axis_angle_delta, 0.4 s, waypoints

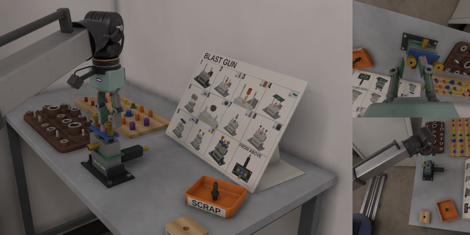R 866 469 162, 0 0 -100, -25 97 0, 35. Camera 447 -315 522, 58 72 -37, 78 -63 1

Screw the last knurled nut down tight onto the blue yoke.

rotation: -0.03 -0.03 1.00 1.4; gripper: 0.0
